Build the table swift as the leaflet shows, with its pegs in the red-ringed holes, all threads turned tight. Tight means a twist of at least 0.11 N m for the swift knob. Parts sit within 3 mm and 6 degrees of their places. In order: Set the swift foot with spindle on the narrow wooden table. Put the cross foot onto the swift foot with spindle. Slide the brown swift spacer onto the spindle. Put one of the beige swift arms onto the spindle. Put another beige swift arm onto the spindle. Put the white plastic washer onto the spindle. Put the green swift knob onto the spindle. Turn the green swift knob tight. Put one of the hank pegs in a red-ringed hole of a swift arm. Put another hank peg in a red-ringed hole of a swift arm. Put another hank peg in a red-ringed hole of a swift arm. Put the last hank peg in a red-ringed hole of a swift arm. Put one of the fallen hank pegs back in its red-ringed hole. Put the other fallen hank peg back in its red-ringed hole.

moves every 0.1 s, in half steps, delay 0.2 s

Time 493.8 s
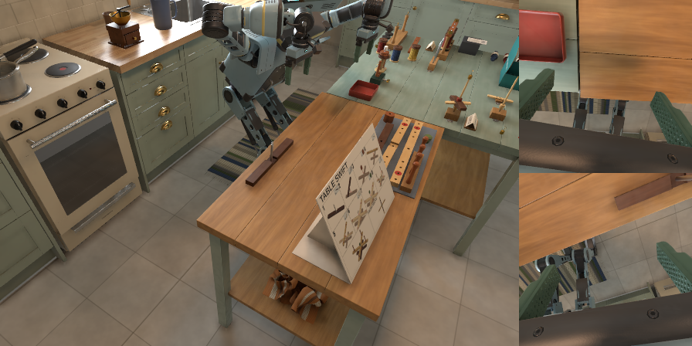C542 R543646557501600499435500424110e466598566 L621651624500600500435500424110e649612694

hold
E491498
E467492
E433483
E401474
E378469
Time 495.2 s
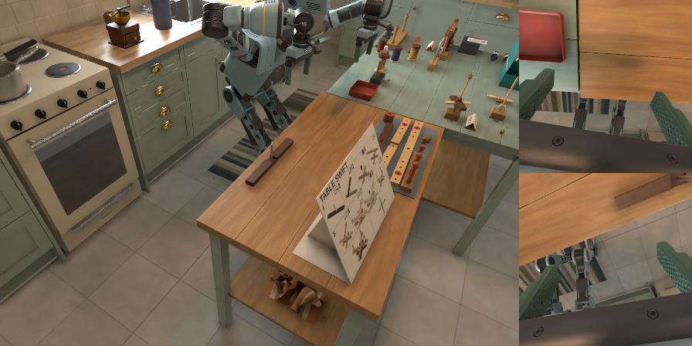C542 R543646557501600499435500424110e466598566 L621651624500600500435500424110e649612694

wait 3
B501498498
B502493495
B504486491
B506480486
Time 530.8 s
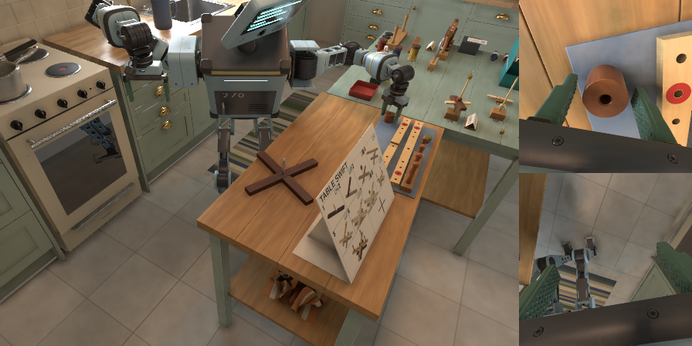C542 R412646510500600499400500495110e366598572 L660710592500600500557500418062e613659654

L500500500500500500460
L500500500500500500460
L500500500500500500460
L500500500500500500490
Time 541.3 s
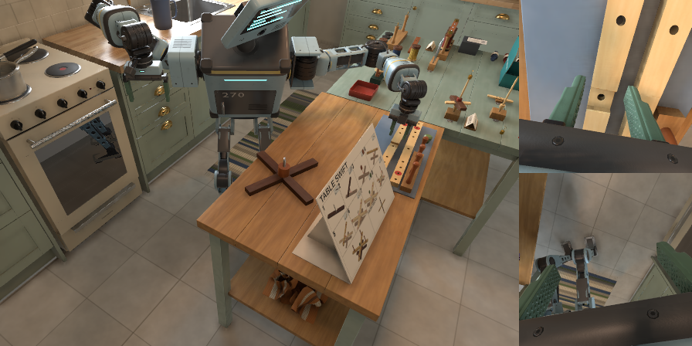C542 R412646510500600499400500495110e365597572 L654703546500600500584500446045e634645621

L501542501
L500540500
L500526500
L500510500
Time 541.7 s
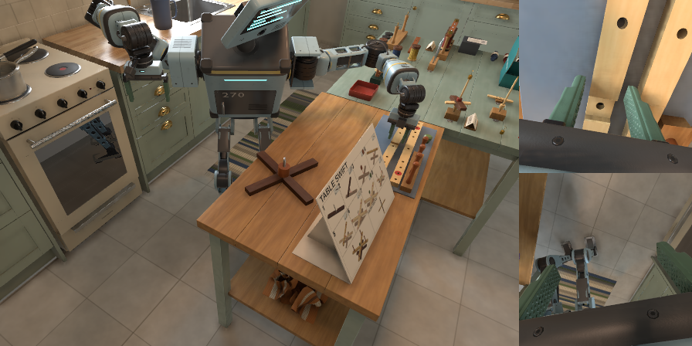C542 R412646510500600499400500495110e366597572 L654711547500600501584500446045e634645620

hold
L500500500500498500460
L500500500500498500460
L500500500499500501465
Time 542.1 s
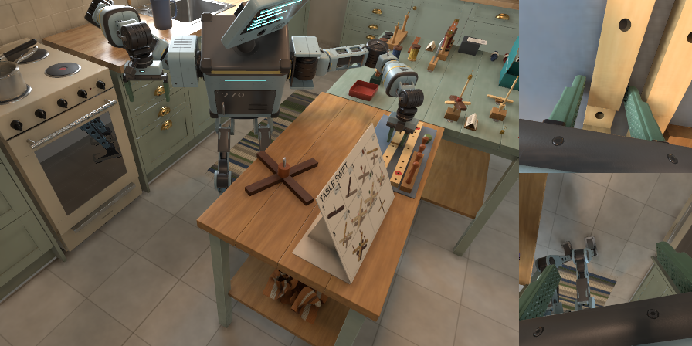C542 R412646510500600499400500495110e366597572 L654713547500600501584500446043e634645620

hold
hold
hold
L496476498e498506504
L486452497
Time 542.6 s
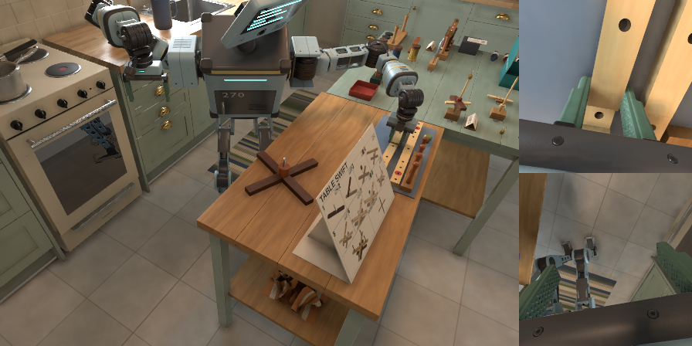C542 R412646510500600499400500495110e365597572 L654713547500600500585500447033e634645620

L453450496499500499500
L417460495
L401468493e498502504
L400470491e501506499
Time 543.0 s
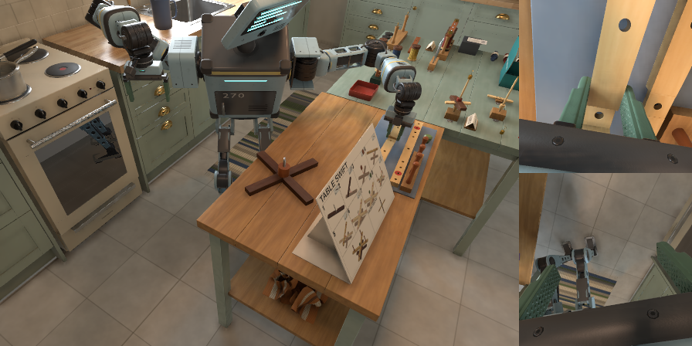C542 R412646510500600499400500495110e366598572 L644704546501600500585499447033e633645623

L399472490500500503500e505506490
L397472488500498503500
L397472485499494501500
L399474481499490501500
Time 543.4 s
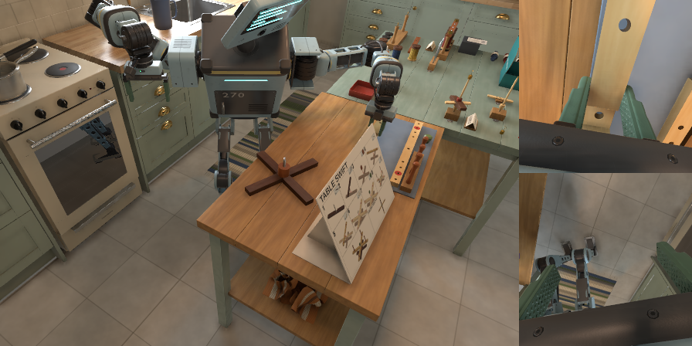C542 R412646510500600499400500495110e366597572 L625698544501600500585499447033e633646622

L401478474500486503500
L402480470500482503500
L403482464499476501500
L406484459499470501500
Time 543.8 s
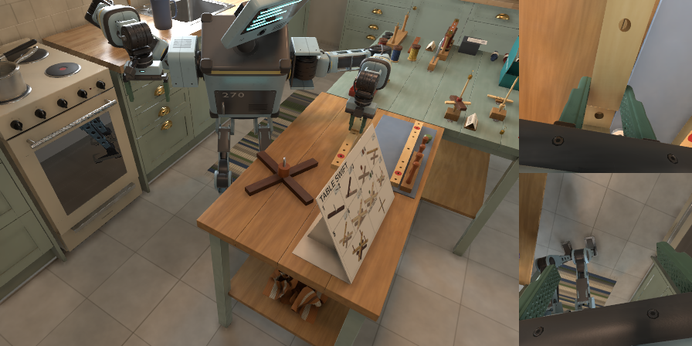C542 R412646510500600499400500495110e366597572 L603693540501600500589500455033e636646611

L414488456500468503500
L421490455500466503500
L426490454499464501500
L429492454499464501500e475500398
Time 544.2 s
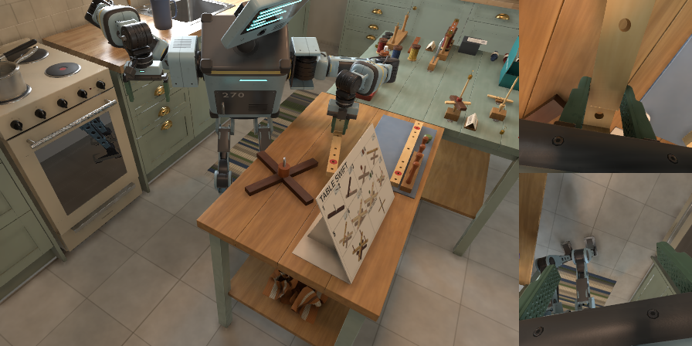C542 R412646510500600499400500495110e366597572 L582690530500600500598500480033e637649582

L430492456500466500500
L430492456500466500500
L430492456499464501500
L429492454499464501500
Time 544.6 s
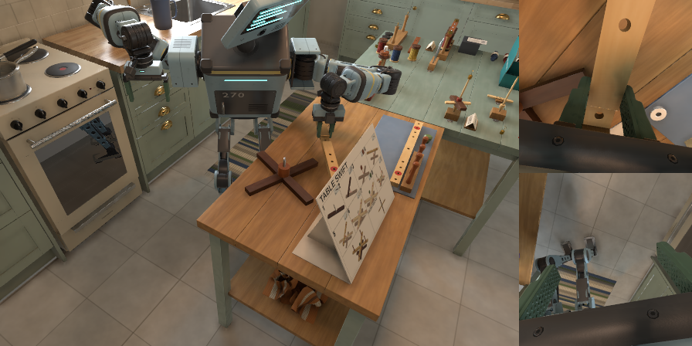C542 R412646510500600499400500495110e366597572 L566688520500600501600499507033e630650559

L429492454499466501500
L430492456499466501500
L431492457499464499500e444486432
L434492457499466499500
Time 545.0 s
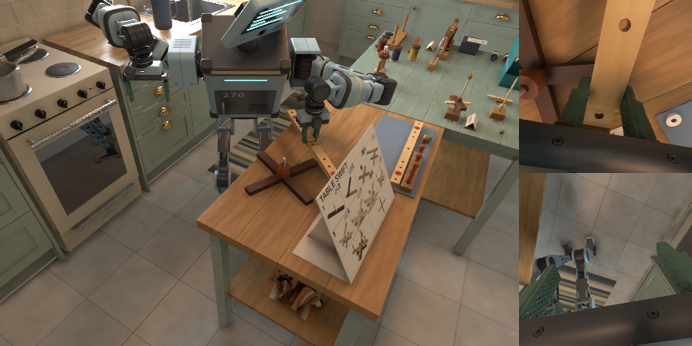C542 R412646510500600499400500495110e366597572 L550686510500600500594500534033e619650542

L445492463499474501500
L460496474499482501500
L481498488499490501500
L494498497
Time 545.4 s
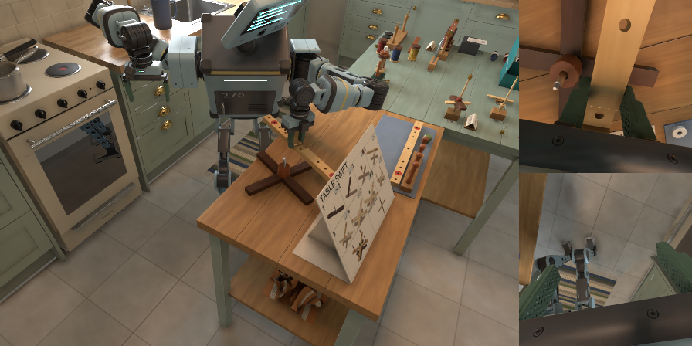C542 R412646510500600499400500495110e366598572 L538685503500600500585500553033e608648531

hold
hold
L476500492
L453500484
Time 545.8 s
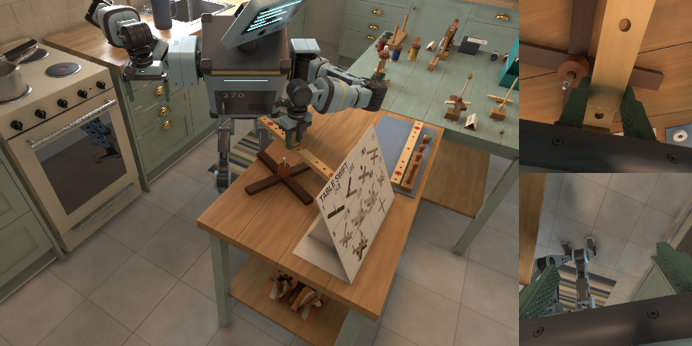C542 R412646510500600499400500495110e366598572 L538685502500600500584500554033e608648531

L443504482
L451508485499498499500
L471514492
L490520495
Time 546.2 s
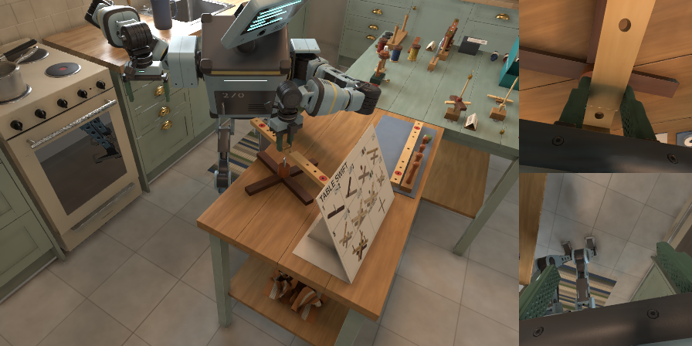C542 R412646510500600499400500495110e366598572 L527686499500600500584500554033e598648524

L499524499
L501524501
L501524501
L500524500
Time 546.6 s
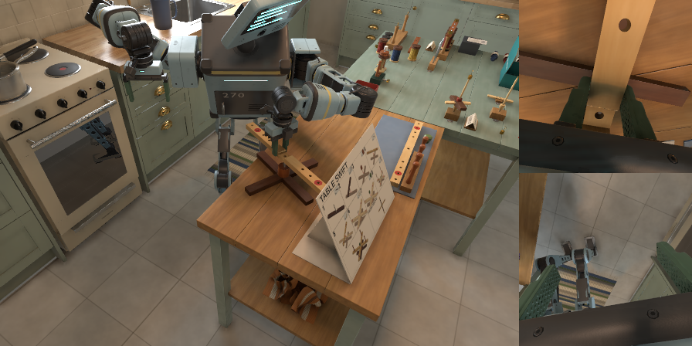C542 R412646510500600499400500495110e366598572 L526691498500600500584500554033e598651523

L500524500
L500524500
L500520500
L500516500
